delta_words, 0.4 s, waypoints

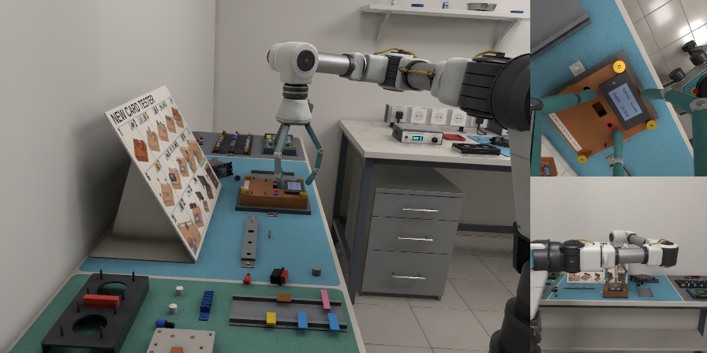R 81 337 1032, 1 100 -1, 50 -1 -87, 77, tips 0 -44 199, 39 23 199, -39 22 200. Base. Camera 398, 2 31 95, 100 -6 0

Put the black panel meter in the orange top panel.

R right 4 near 2 close 12t500508501i493496501m508496500 B500500500
